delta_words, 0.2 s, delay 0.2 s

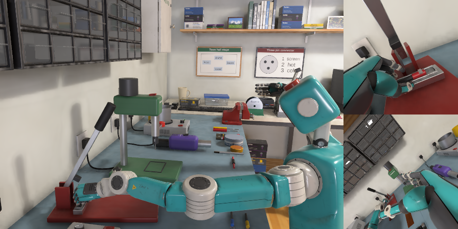R 340 114 992, -74 -11 -67, -67 11 73, 63, tips 10 -8 81, 14 69 82, 3 70 83, -8 70 80, -19 69 68. L -252 412 729, -41 79 45, 91 35 21, 13, tips 10 -15 82, 10 -47 83, 4 -29 49, -6 -27 43, -14 -26 40. Camera 455, 0 22 98, 100 -1 0

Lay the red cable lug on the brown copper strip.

R away 1 L down 1 away 1 close 9t499495500i500508500m500500500r500500500l500500500
